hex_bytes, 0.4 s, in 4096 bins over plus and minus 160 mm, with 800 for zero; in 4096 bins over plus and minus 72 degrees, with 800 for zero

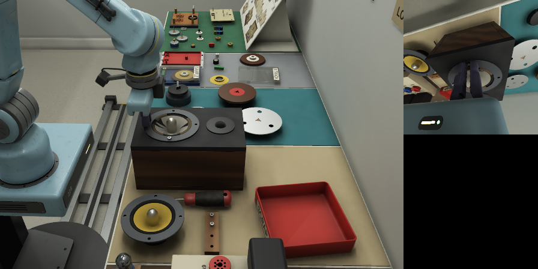R -124 497 731, 0 100 0, 5 0 100, 8. Base. Camera 641, 0 60 80, 100 1 0

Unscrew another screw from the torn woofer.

8237FC7FE7F680C344EDE800800800
